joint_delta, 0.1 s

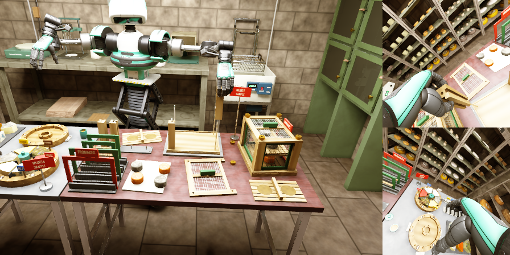R joints 90 53 -60 106 -113 93 -133, 520 -204 411, 0 0 -100, 100 -1 0, 96, tips 15 -12 123, 21 106 124, 4 106 125, -13 107 122, -28 104 102. L joints 88 95 -70 75 90 -67 -7, 424 662 345, 0 1 -100, -97 -23 0, 27, tips 15 -25 124, 21 -67 125, 4 -67 125, -12 -62 122, -28 -64 110. Torso joints 327. Base. Camera 1572 832 766, -85 -23 -47, -27 96 3

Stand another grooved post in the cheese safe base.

L499501499502500502502485t501488497i500508498m500504499r500499500l500500500 B500500500
